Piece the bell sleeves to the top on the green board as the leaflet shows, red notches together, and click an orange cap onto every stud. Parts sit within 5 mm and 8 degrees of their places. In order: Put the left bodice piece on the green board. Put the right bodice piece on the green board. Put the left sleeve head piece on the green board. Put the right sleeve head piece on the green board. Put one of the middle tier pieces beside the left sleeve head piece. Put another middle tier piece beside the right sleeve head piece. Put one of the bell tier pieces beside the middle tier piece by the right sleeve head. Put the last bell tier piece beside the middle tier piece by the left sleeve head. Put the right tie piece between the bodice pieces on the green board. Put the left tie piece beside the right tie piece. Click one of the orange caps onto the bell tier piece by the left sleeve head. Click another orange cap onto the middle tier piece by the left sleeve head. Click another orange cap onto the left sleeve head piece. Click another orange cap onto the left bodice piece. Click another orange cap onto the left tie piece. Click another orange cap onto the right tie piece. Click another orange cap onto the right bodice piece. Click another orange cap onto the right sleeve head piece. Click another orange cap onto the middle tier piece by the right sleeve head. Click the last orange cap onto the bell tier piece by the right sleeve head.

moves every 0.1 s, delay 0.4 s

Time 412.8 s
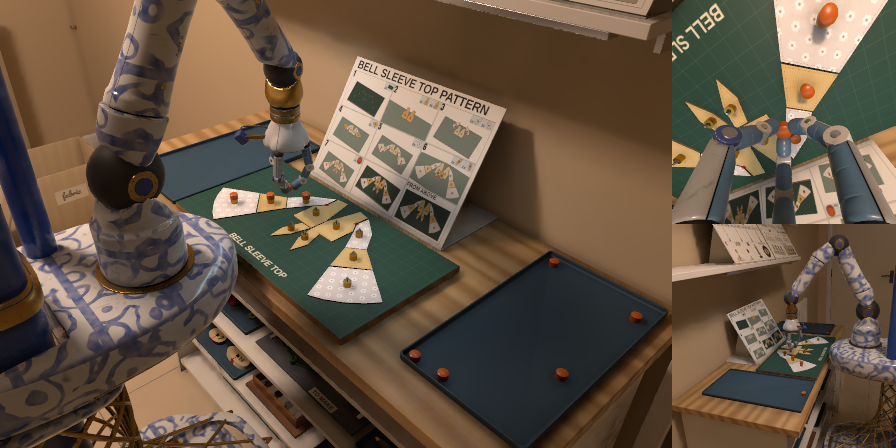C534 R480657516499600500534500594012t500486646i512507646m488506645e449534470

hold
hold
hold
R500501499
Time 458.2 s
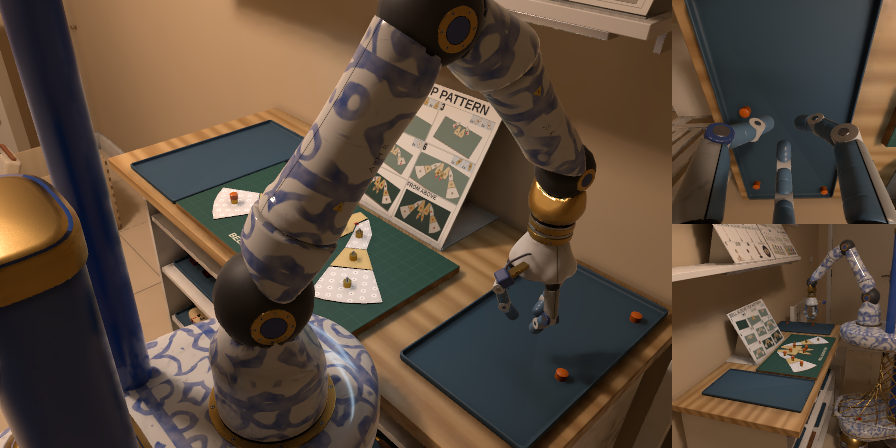C534 R575655413500600500488500599028t500478646i519511646m481511646e521537386

R503506496
R500502499
hold
hold
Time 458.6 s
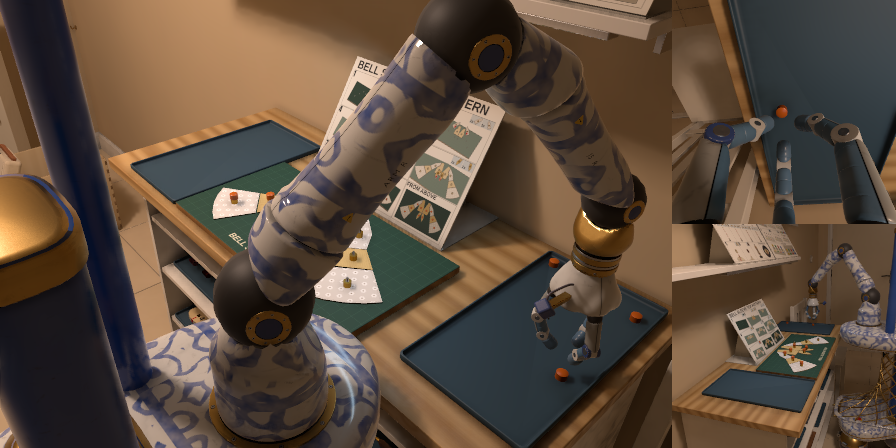C534 R585660403500600500494500600028t500478646i519511646m481511646e529541383

R499503501
R498506501
R499510501
R499513500
R500515500
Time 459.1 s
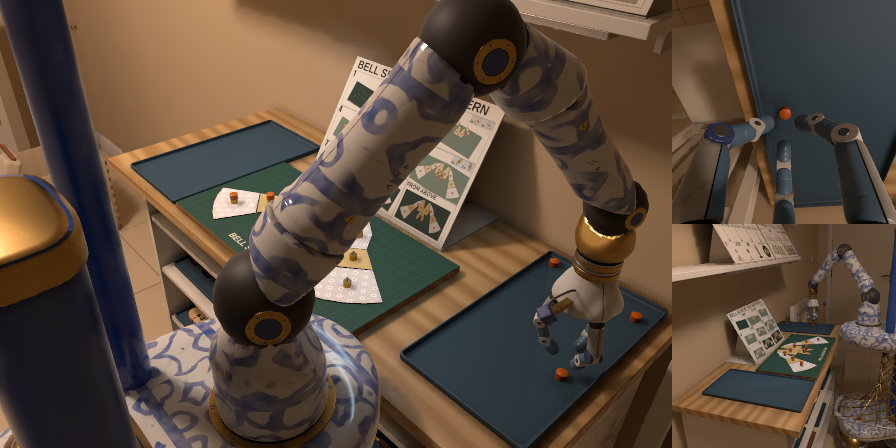C534 R586661403500600500494500600028t500478646i519511646m481511646e530542382

R500516500
R500514500
R500512500
R500508500
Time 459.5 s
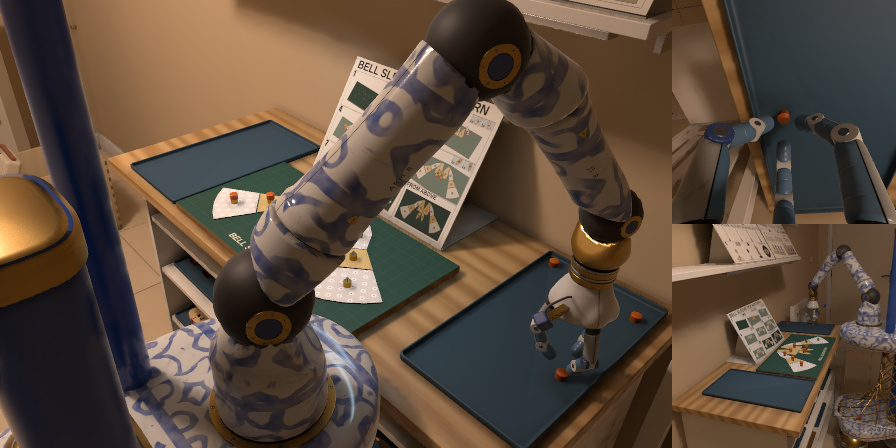C534 R585666403500600500494500600028t500478646i519511646m481511646e533545383

R500505500
hold
R500502500
Rm500501501
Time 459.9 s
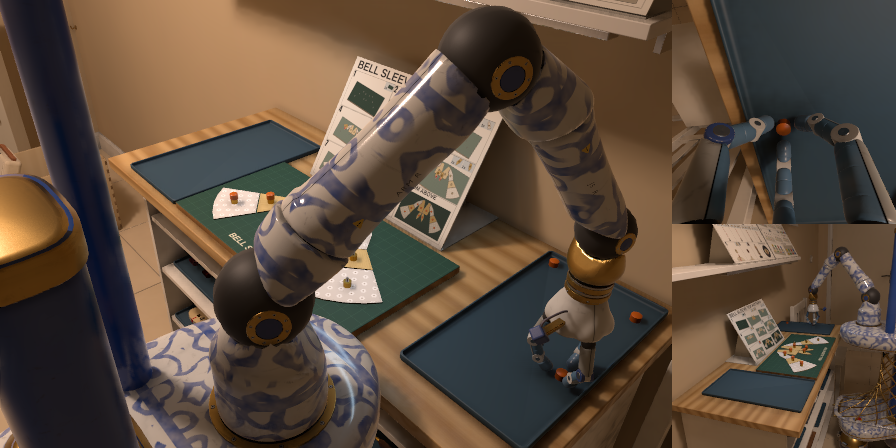C534 R585671403500600500494500600028t500478646i519511646m481511646e535547384

Rt500499501i501500501
Rt500502501i499499501m501500501
Rt500504500i497498500m504498500
Rt500505500i496498500m504498500
Rt500505500i496498500m504497500
Rt500505500i496498500m504498500
Rt500505500i496498500m504498500
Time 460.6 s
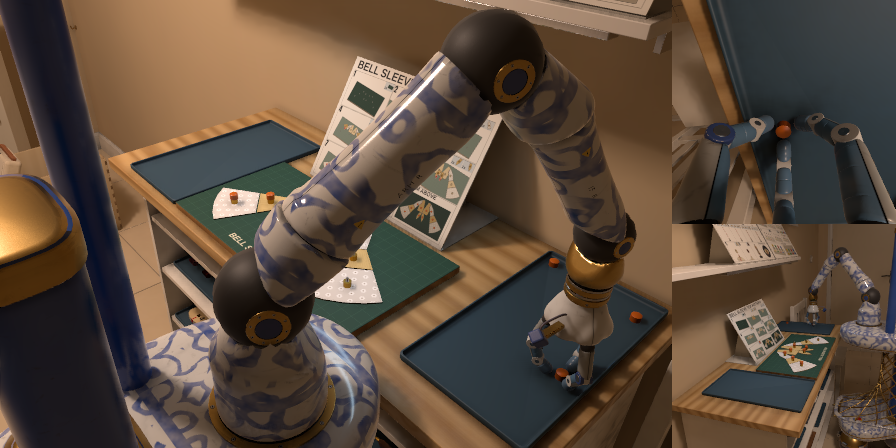C534 R585672403500600500494500600028t500478647i519511646m481511646e536547384

Rt500505500i496498500m504498500
Rt500503498i497498498m504498498
Rt500508495i489493493m511493493
Rt500514492i482489489m518489488
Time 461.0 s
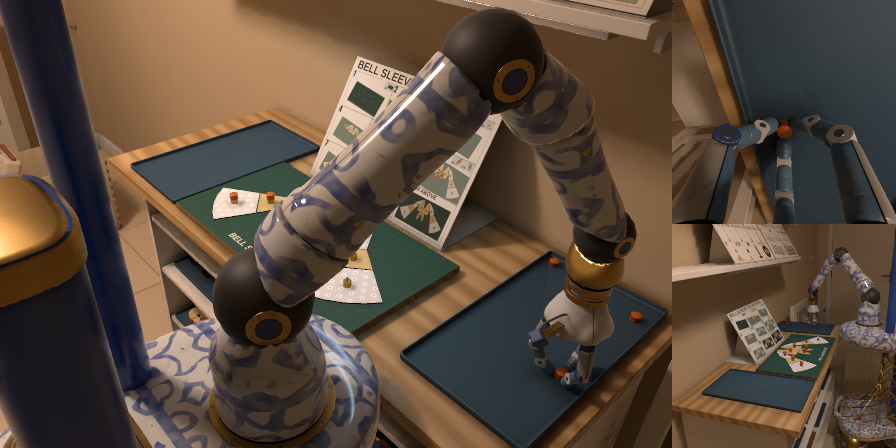C534 R585672403500600500494500600016t500485647i515509646m486508646e536547384

R499501500t500515492i481489488m519489488
R499496500m518490489
R499489501
R499478501
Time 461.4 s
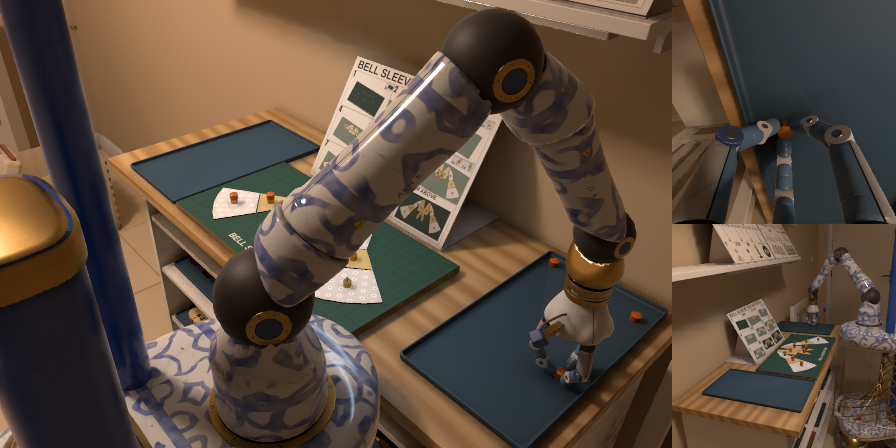C534 R585672403500600500494500600013t500486646i513508646m488507646e536547384

R498470503
R491468511
R482471521
R470481535
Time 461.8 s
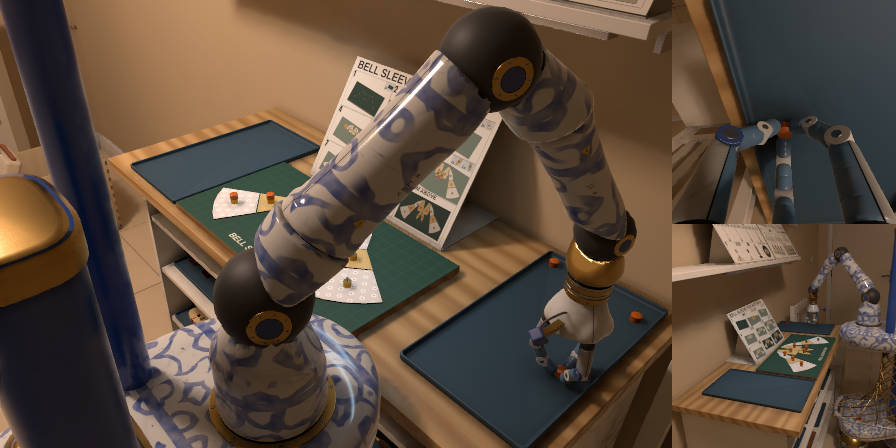C534 R585669403500600500494500600012t500487646i513507645m488506645e533545384

R462491546
R457498552
R455500554
R454500555
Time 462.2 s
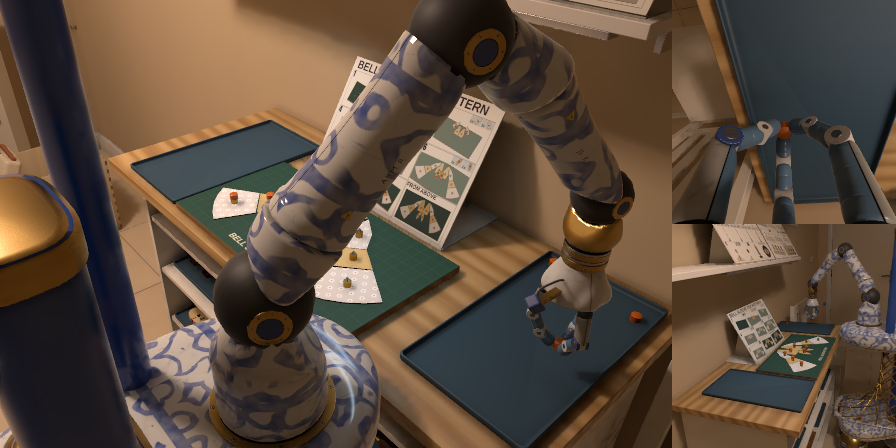C534 R581658407500600500494500600012t500487646i512508645m488506645e526540384

R455501554
R454501555
R455500554i483489489m519491489
R455500555
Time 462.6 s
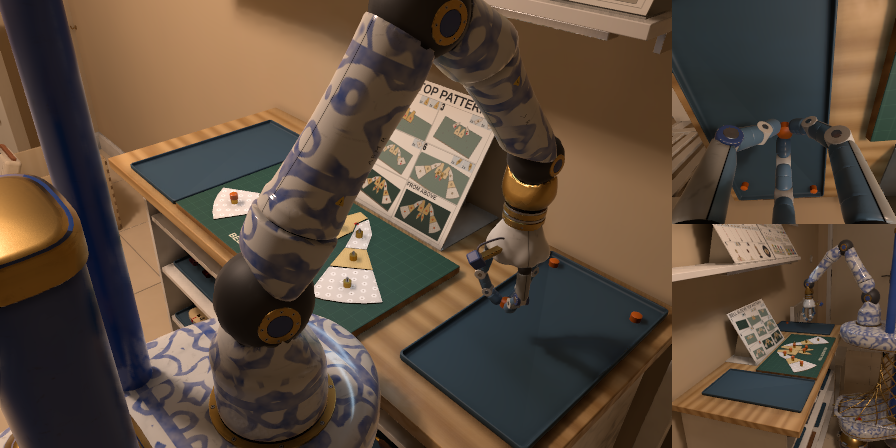C534 R562656431501600499494501600012t500487646i512508645m488506645e516536395

R455500555501500500500
R454501555
R454500554
R455501553
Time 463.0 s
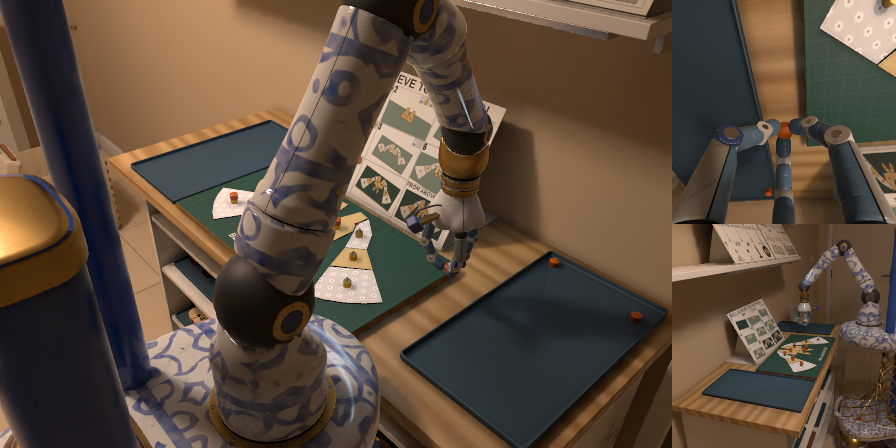C534 R543656453500600499494501600012t500487646i513507645m488507645e511538405

R459503550
R466508541
R476512528
R488511514
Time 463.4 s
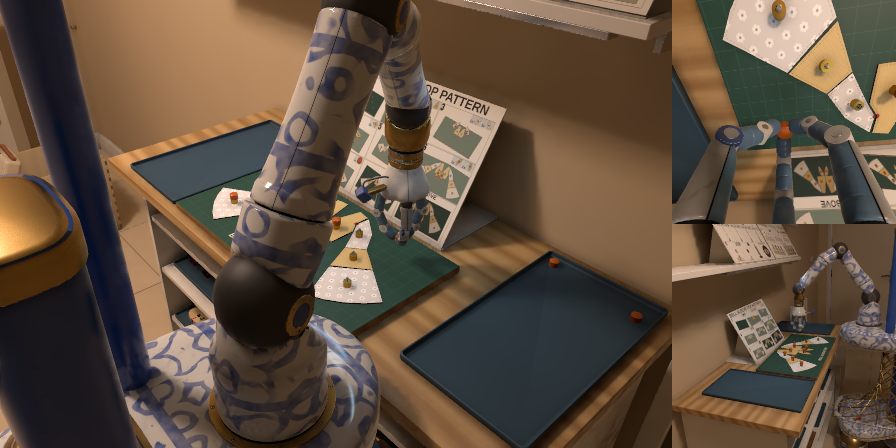C534 R527656474500600499494501600012t500487646i513507645m488507645e506541415

R496507505
hold
R500501500
hold
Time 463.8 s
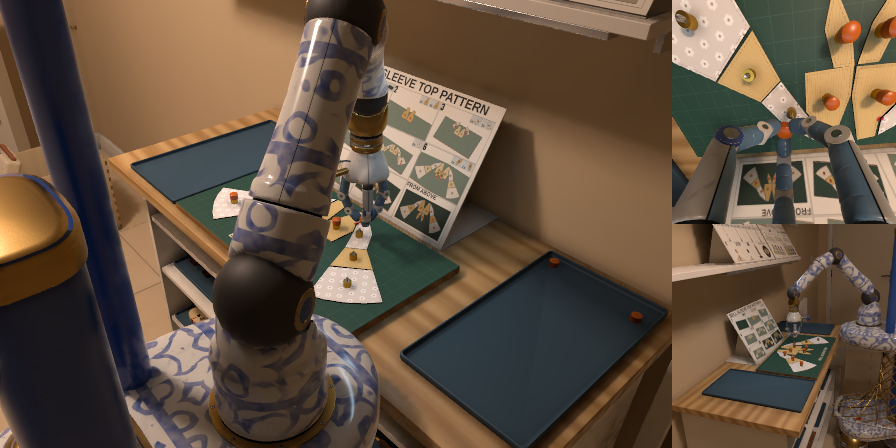C534 R513659491500600499494501600012t500487646i513507645m488507645e502548426

hold
hold
hold
hold
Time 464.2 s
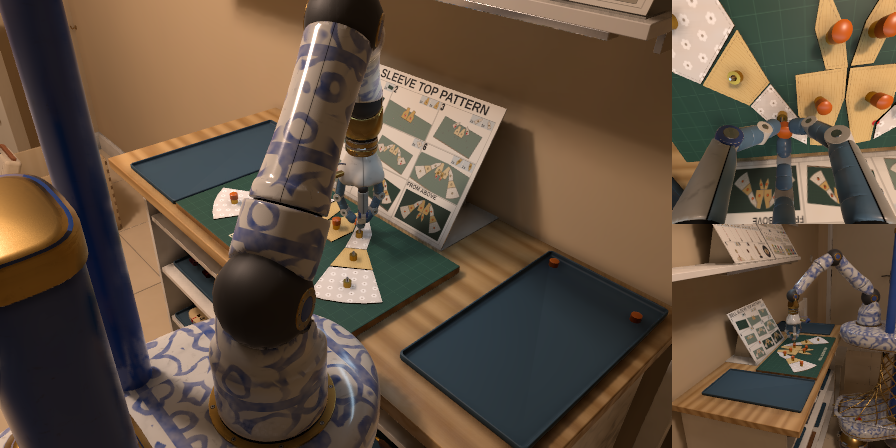C534 R511661492500600499494501600012t500487646i513507645m488507645e502549428

R501499499
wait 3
R500502498
R499503497
R499504497
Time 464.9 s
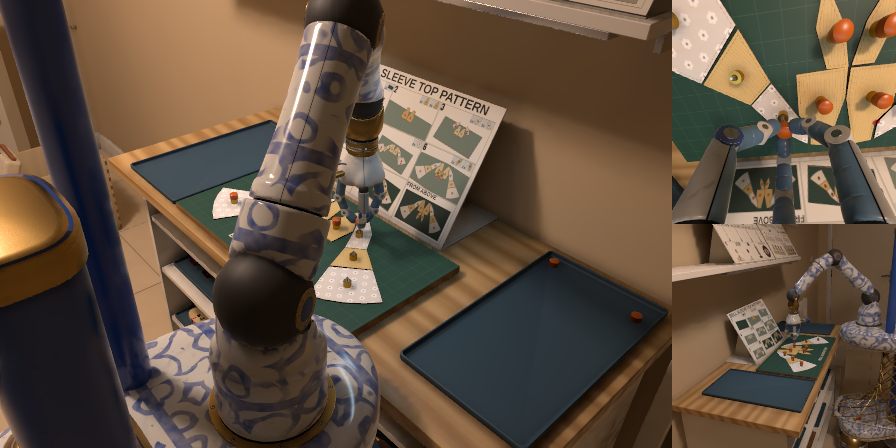C534 R512661492500600500494500600012t500487646i513507645m488507645e502549428

R500504498
R500504499
R500504500
R500505500
R501506500
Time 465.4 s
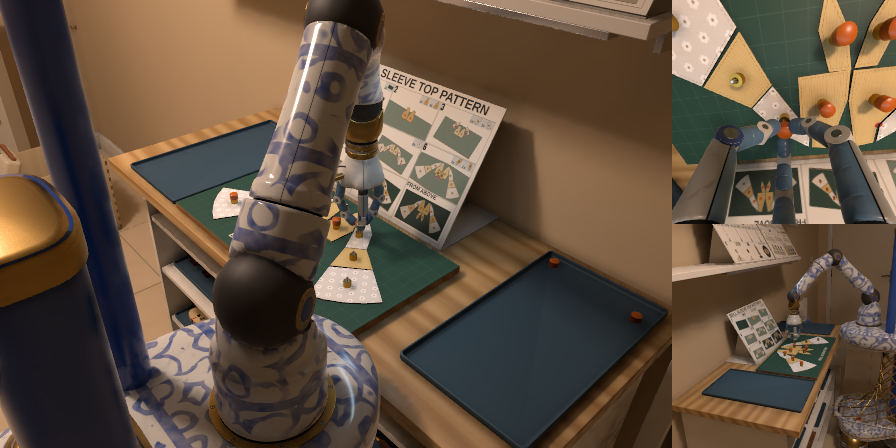C534 R511663491500600500494500600012t500487646i513507645m488507645e502549428

R500506500
R500505500
R500506500
R500507500
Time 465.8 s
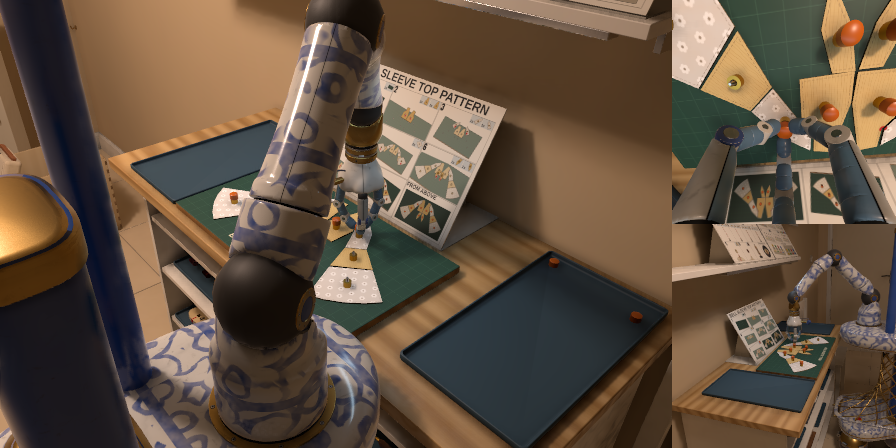C534 R511665491500600500494500600012t500487646i513507645m488507645e502550429

hold
hold
R500502500
R500499500
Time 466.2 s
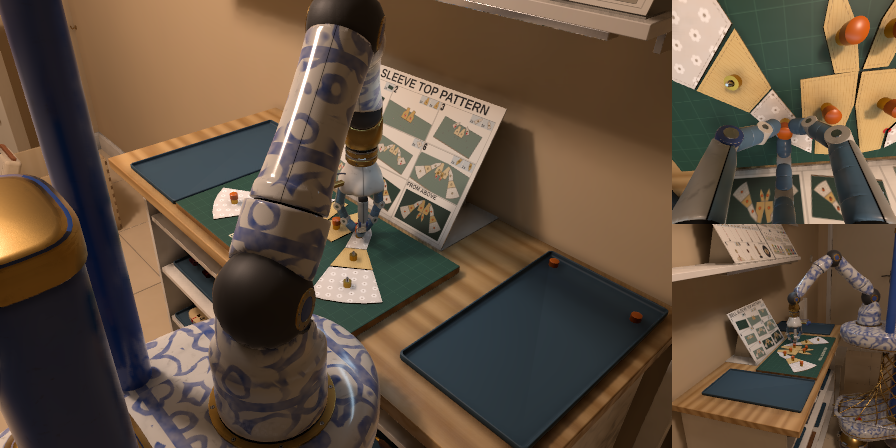C534 R511666491500600500494500600011t500487645i513507645m488507645e503551429

R500496500
R500495499i481491489
R500496500
R500496500
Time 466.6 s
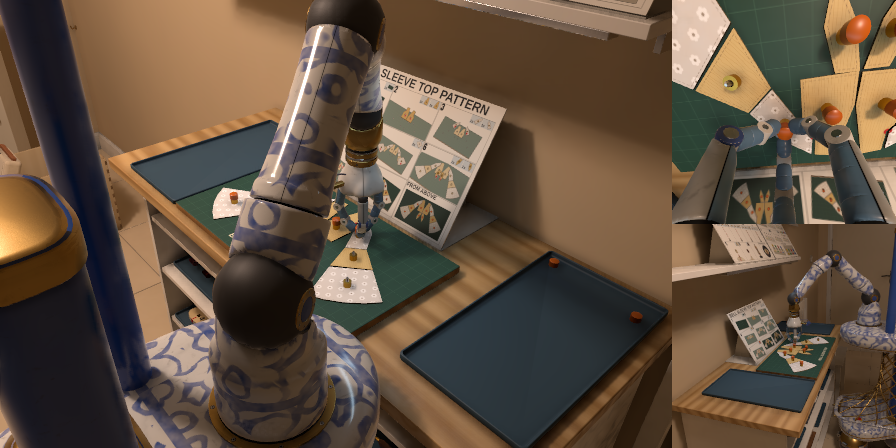C534 R511666491500600500494500600011t500487645i513507645m488507645e503551429

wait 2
R500498500t500507497i490495495m509495495
Rt500501500i499500500m501500500
Rt500499500i501500500m499501500
R500497500t500499500i501501500m499501500
R500494500t500498499i501501499m499501499
R500490499t500498499i502501499m498501499
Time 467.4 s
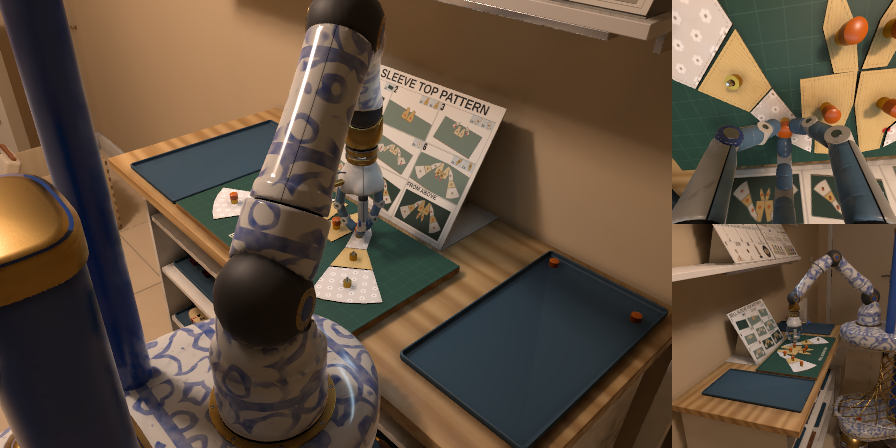C534 R511665491500600500494500600012t500487646i513508646m488507646e502550429

R500484499t500497500
R501481498500499500500t500497501i502501501m497501501
R506485494500497500500t500497501
R514492487500495500500m498501501
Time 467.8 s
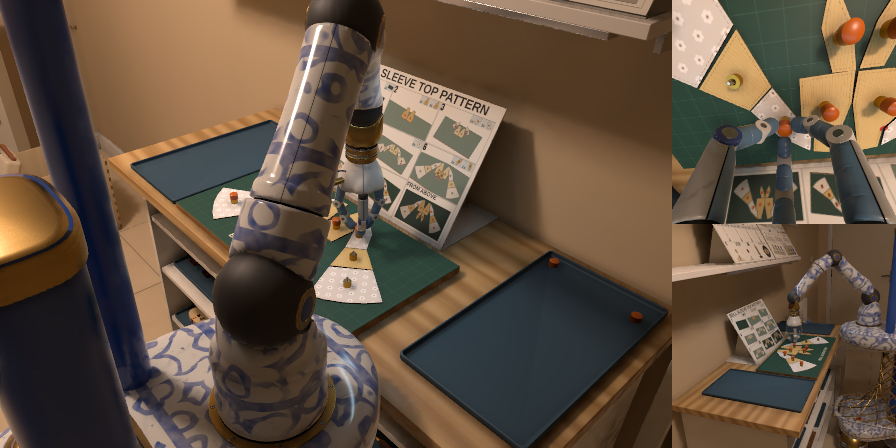C534 R511663491500600500494500600017t500484646i515509646m486508646e502549428

R527497477499491500500
R539499469499486500500
R549500465499484500500
R555500465500483500500
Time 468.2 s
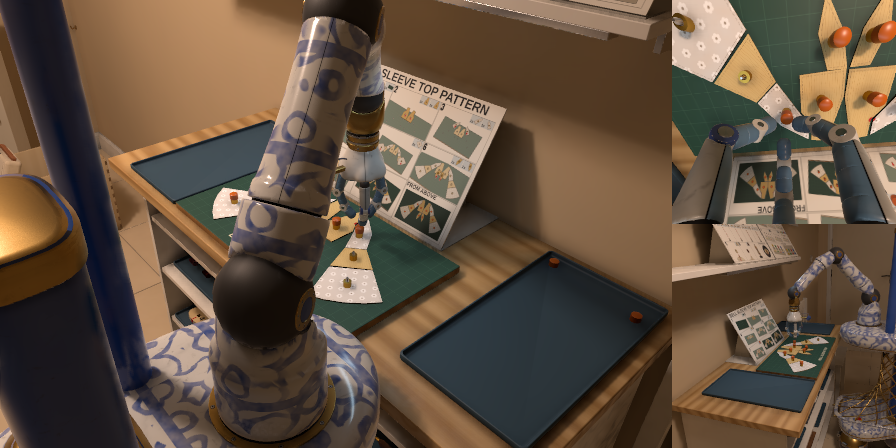C534 R513657489500600500491500600023t500481647i517510647m484509646e503546423

R558500469500482500500
R560500474499482500500
R562500480499482500500
R563500486499482500500
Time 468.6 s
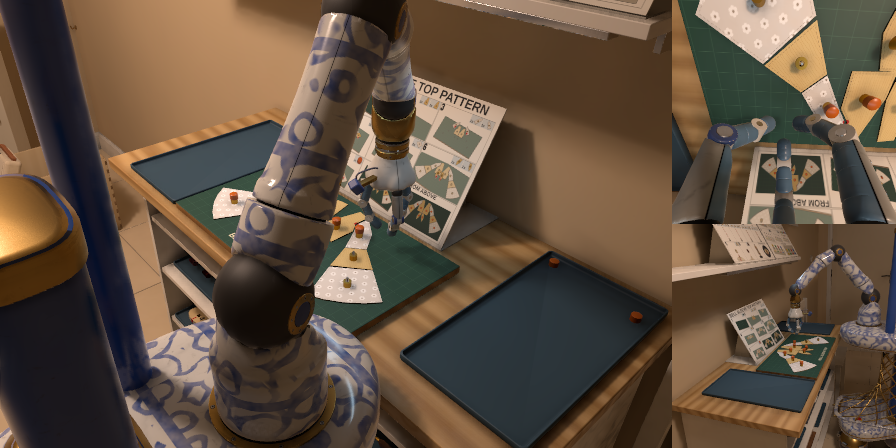C534 R530656477500600500472500596024t500480647i517510647m483510646e511543415

R564499493500482500500
R565499499500482499500
R565500505500482499500
R563501510500482499500
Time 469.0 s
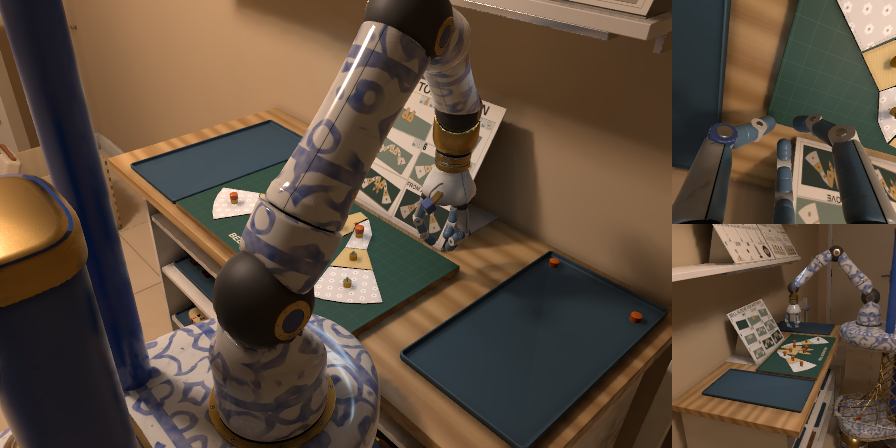C534 R555656467500600500448500585024t500480647i517510647m483510646e524547409

R560502516500482499500
R554504518500484499500
R541509517500488499500
R527512513500492499500
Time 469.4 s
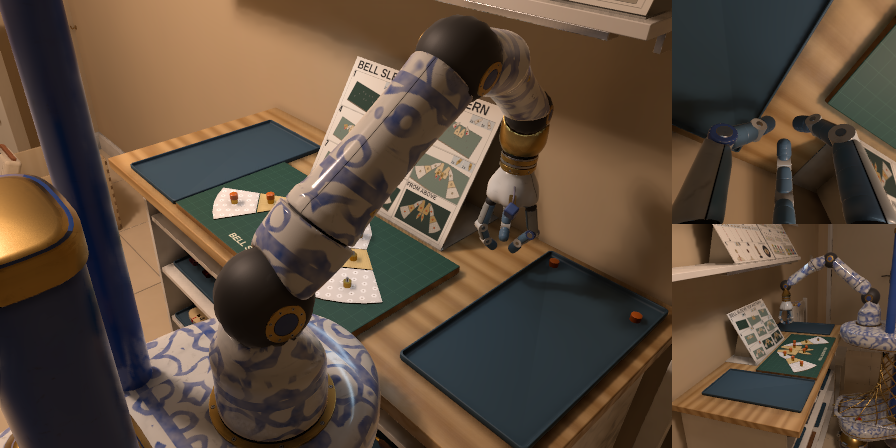C534 R579656466499600500430500571024t500480647i517510647m483510646e535556409

R513511508500495498500
R504507504
hold
hold
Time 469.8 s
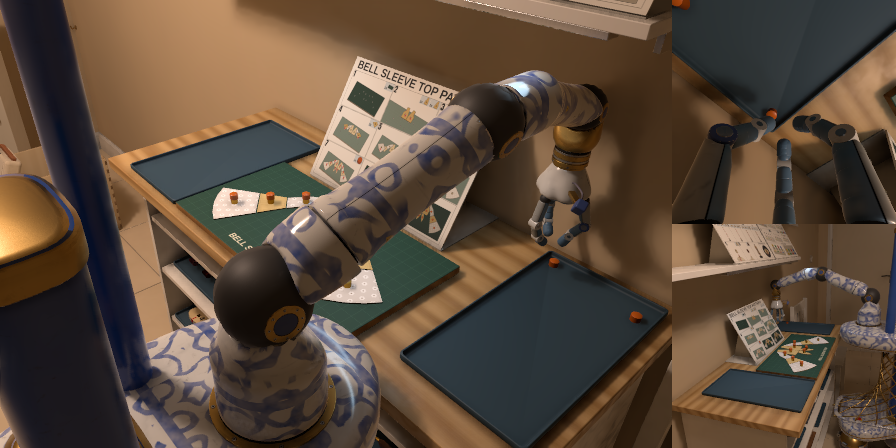C534 R601658472499600499416499554024t500480647i517510647m483510646e545578416

R500500501
hold
R499500501
R496501502
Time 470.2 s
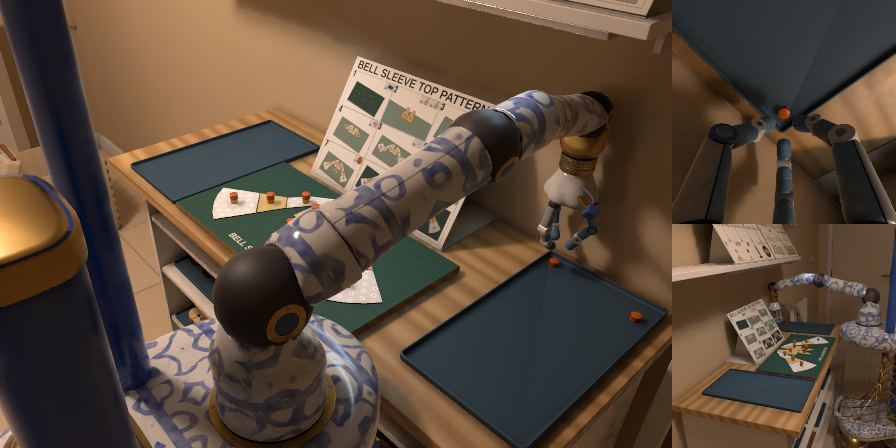C534 R605661474500600499414501550024t500480647i517510647m483510646e546586418

R492504504
R490508505
R491511505
R494513503
R496514502
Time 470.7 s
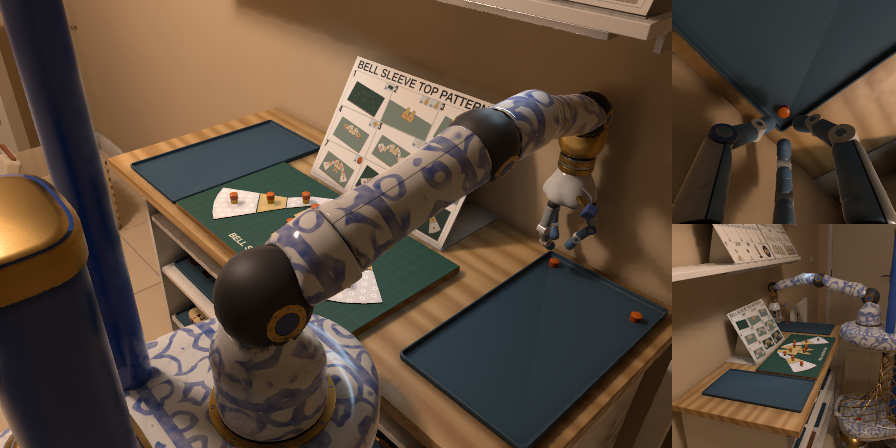C534 R604662474501600499414501550024t500480647i517510647m483510646e546585418

R499511501
R500507500
R500503496
R500500493
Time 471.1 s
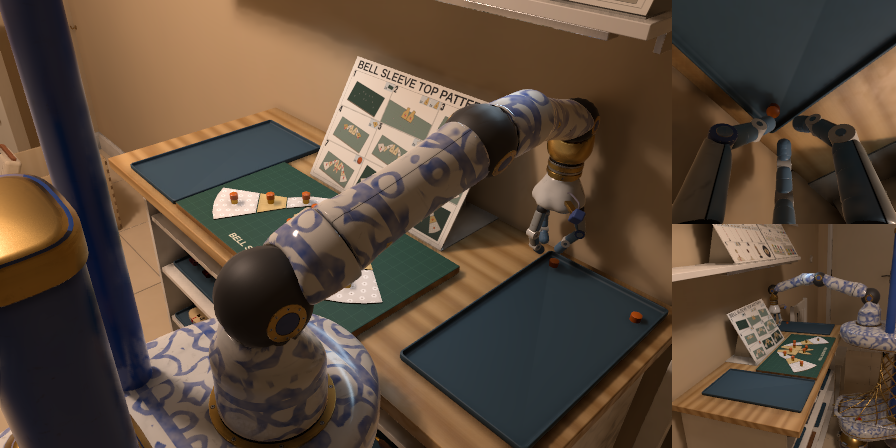C534 R601666476501600499414501550024t500480647i517510647m483510646e545584419

R500500491t500499500
R501500491501500501500
R500497494t500498500
R501494497
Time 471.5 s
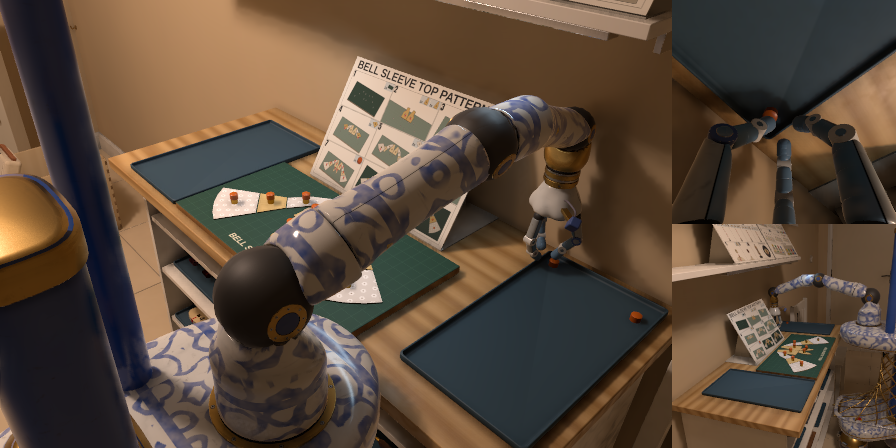C534 R600669475501600499414501550024t500480646i517510647m483510646e546584418

R504491498
R508489495
R510490494t500501500
R510493494
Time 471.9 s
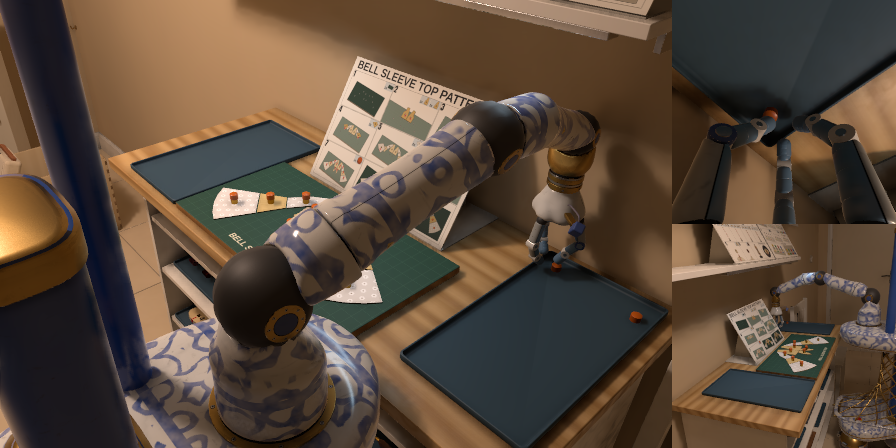C534 R600668473500600500414500550024t500479646i517510647m483510646e546582416

R507497496
hold
hold
hold
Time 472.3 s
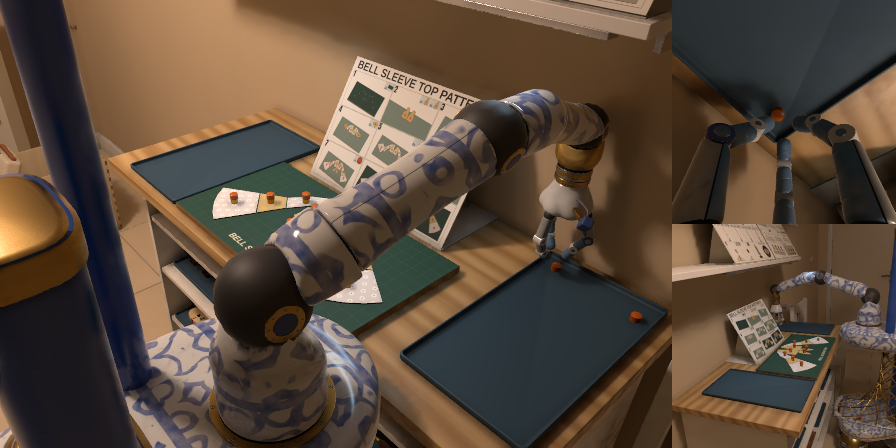C534 R604664471500600500414500550024t500479646i517510647m483510646e547582415

R499503499
R499507499
R500510499
R500512499
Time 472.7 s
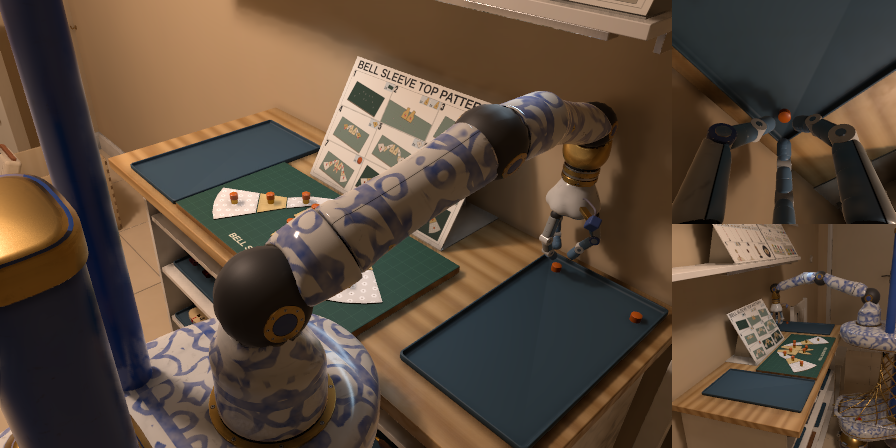C534 R605664470500600500414500550024t500480646i517510647m483510646e548583415

R500513499
R500513500
R500510500
R500507500
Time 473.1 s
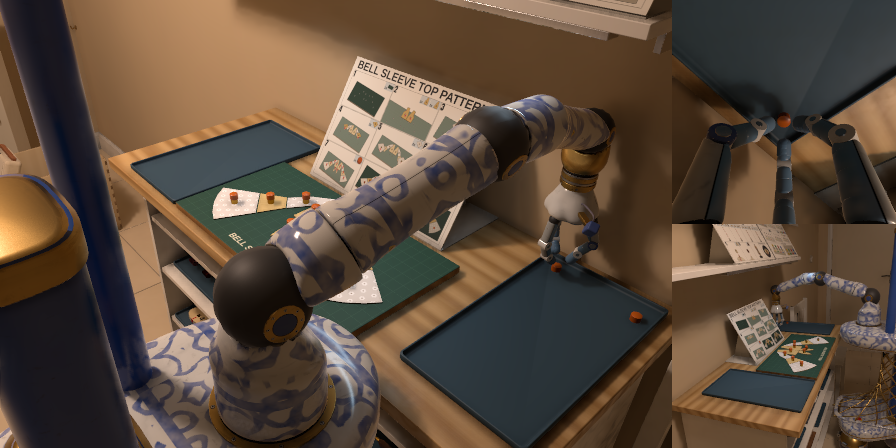C534 R605667470500600500414500550024t500480646i517510647m483510646e548583415

hold
hold
Rt500502500i498499500m502499500
Rt500504500i496498500m504498500
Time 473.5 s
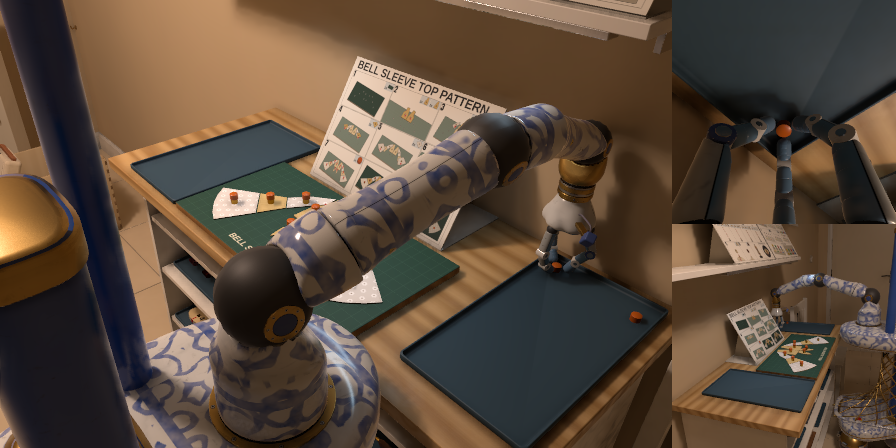C534 R605672470500600500414500551024t500480646i517510647m483510646e549586415

Rt500504500
Rt500504500i496498500m504498500
Rt500504500i496498500m504498500
Rt500499500i500499500m500499500
Rt500505497i493496496m507496496
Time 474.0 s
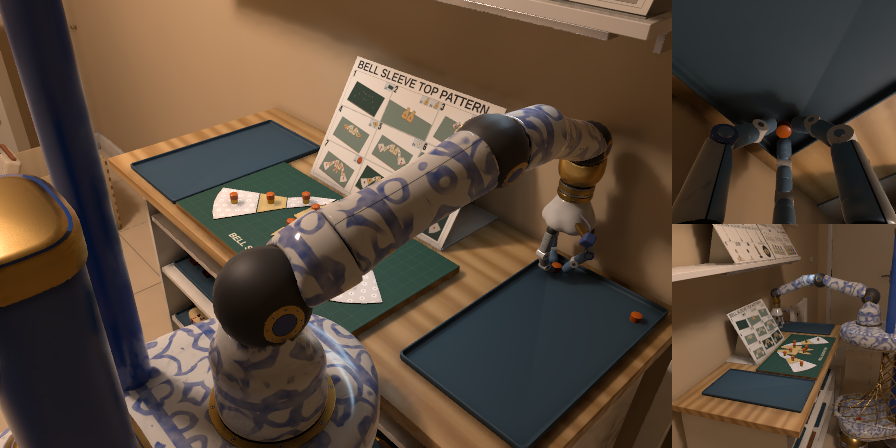C534 R605672470500600500414500550019t500482646i515509646m485509646e549586415

Rt500512494i486492491m514492491
R500500500t500516492i481489488m519489488
R500495500
R500489500
R499478500
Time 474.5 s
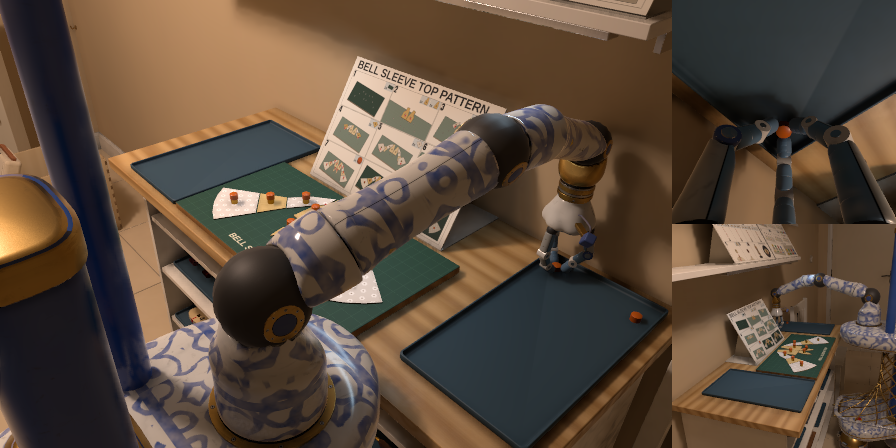C534 R605672470500600500414500550013t500485646i513507646m487507646e549586415

R496470499
R487468497
R475472495
R458481493499500500500
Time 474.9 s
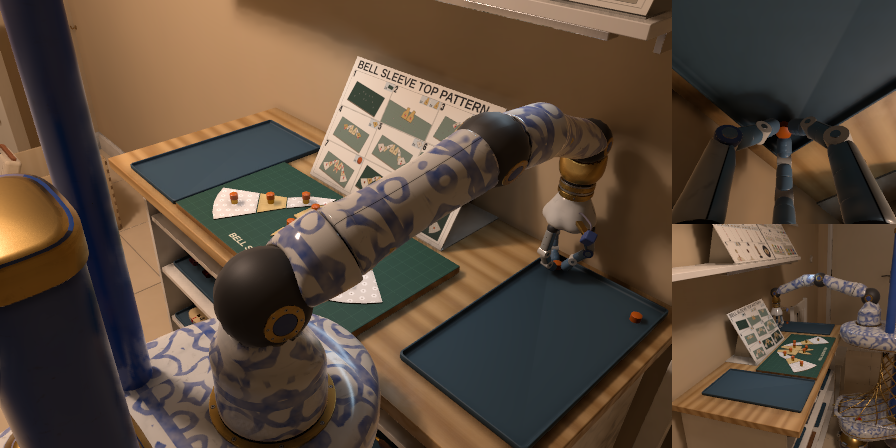C534 R605670470500600500414500550012t500486646i512507645m488507645e548585415

R443491492
R434497492
R430499494500500501500
R429500496
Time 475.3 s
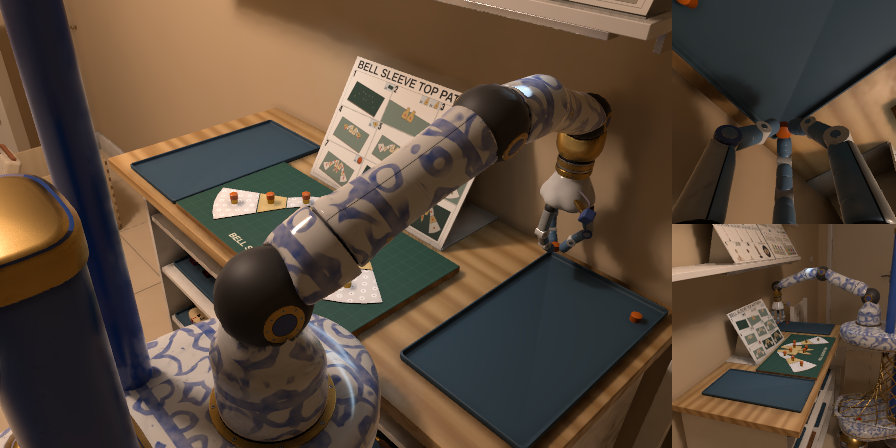C534 R600659469500600500414500550012t500486646i512507645m488507645e545573412

R430501498
R430501501
R430500503
R430500506
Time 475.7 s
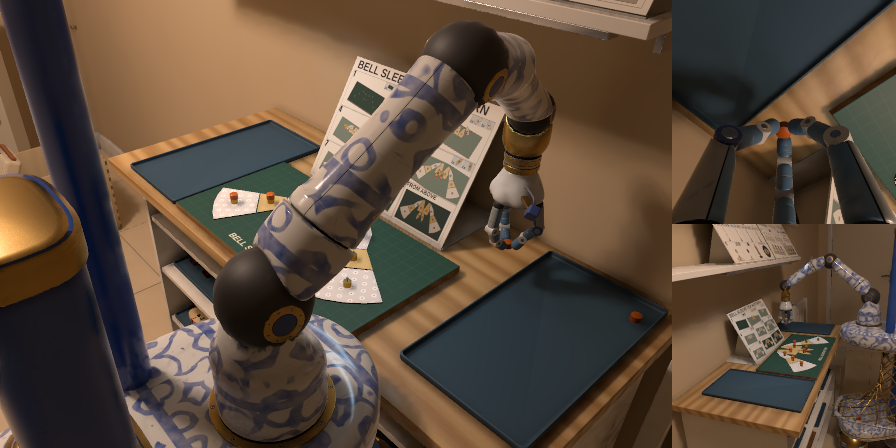C534 R570656466501600500414501550012t500486646i512507645m488507645e530550406

R429500508
R433501511
R437503512
R450508510500500501500
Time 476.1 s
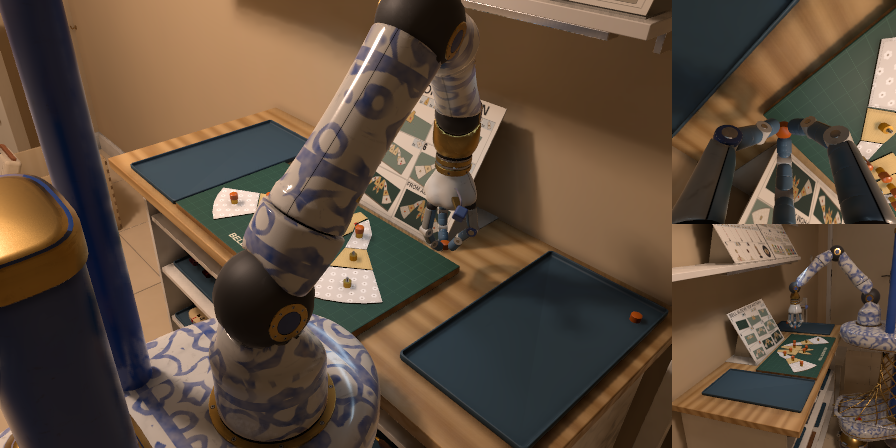C534 R545656466501600500414501550012t500486646i512507645m488507645e520543407

R465511508
R481511505
R493507502i483490489m517489489
hold
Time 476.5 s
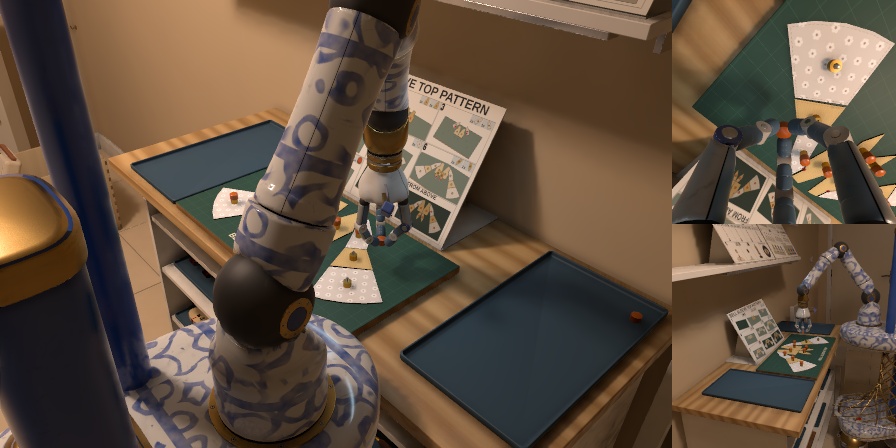C534 R517657470501600499414501551012t500486646i512507645m488507645e508539411

R501501500
hold
R500500500
hold
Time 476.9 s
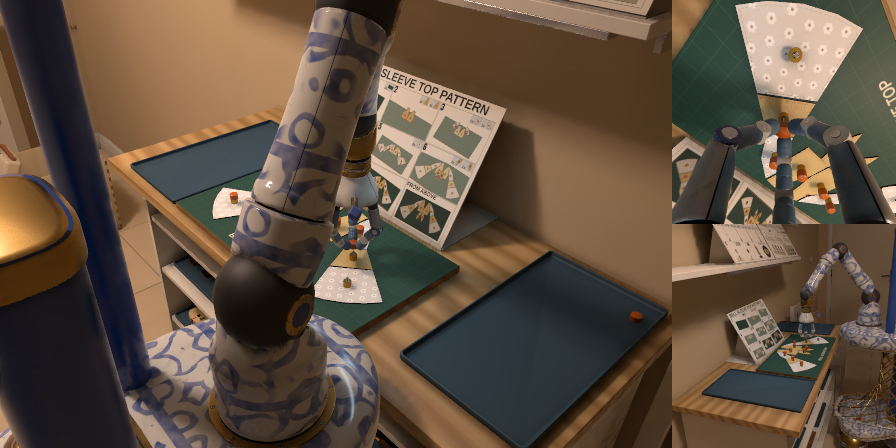C534 R507661472500600499414501551012t500486646i512507645m488507645e506541415

R500500499
R500501499
R500502499
R500503500
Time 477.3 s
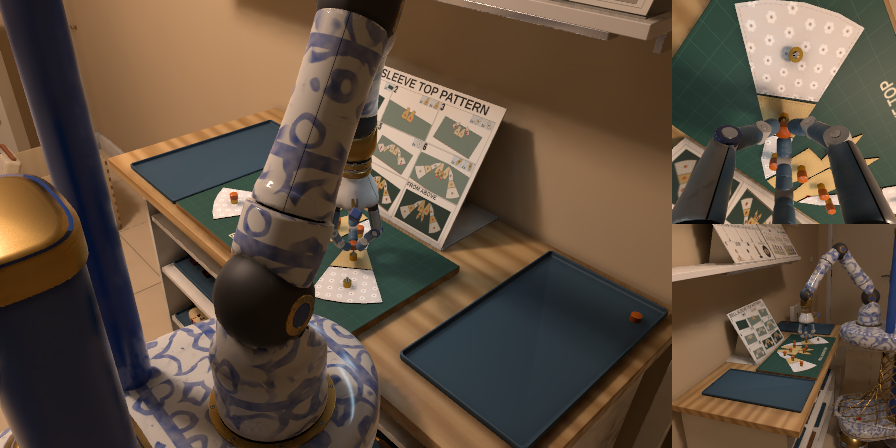C534 R507661472500600500414500551012t500486646i512507645m488507645e506541415

R500504500
R500505500
R500505500
R500506500
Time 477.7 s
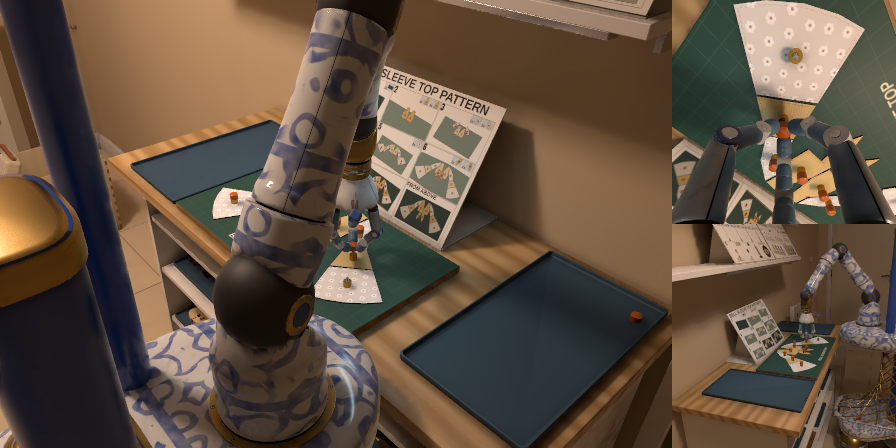C534 R507662472500600500414500551012t500486646i512507645m488507645e506541415

R500506500
R500506500
R500505500
R500506500
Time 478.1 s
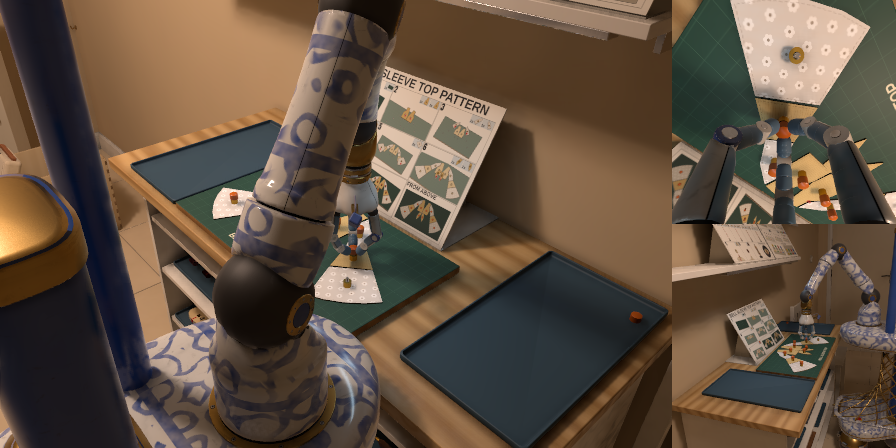C534 R507664472500600500414500551012t500486646i512507645m488507645e507542417

Rt500515492i484490491m516488490
hold
R500501500
R500498500
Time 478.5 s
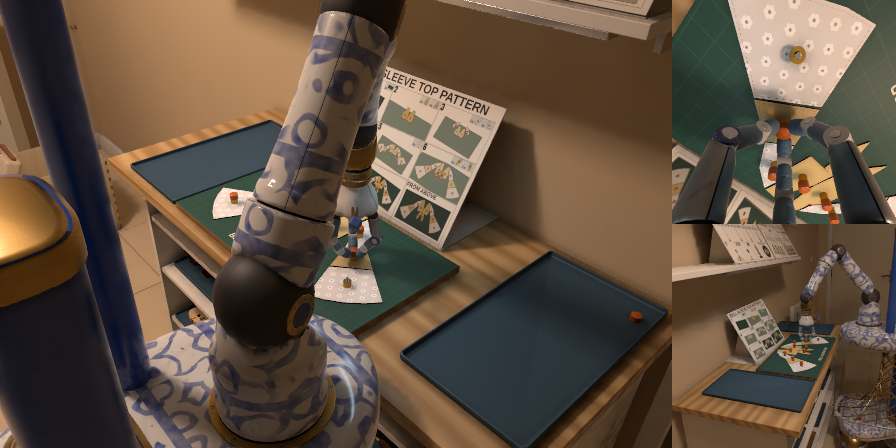C534 R507666472500600500414500551011t500486646i511507645m489507645e507543417

R500496500
R500494500
hold
hold
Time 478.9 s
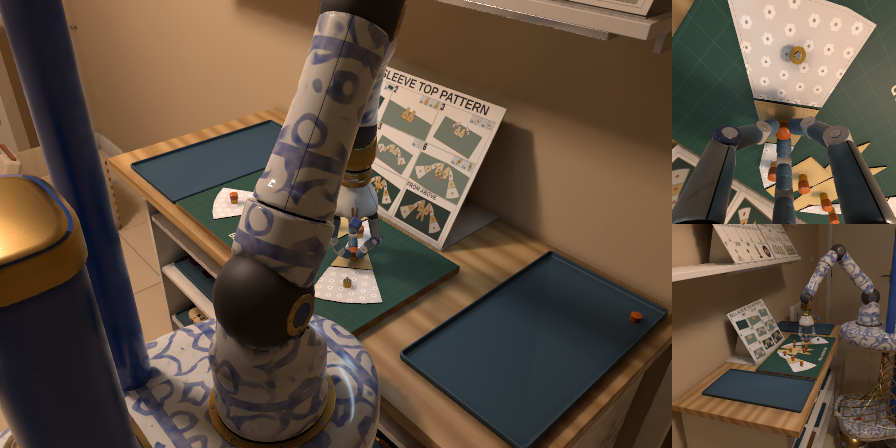C534 R507665472500600500414500551012t500486646i512507645m488507645e507543417

hold
R500497500t500508496i491494495m509494495
R500498500t500501500i499500500m501500500
Rt500499500i501500500m499500500
R500496500t500499500i501501500m499501500
R500493500t500498499i501501499m498501499
R500490499t500498499i502501499m498501499
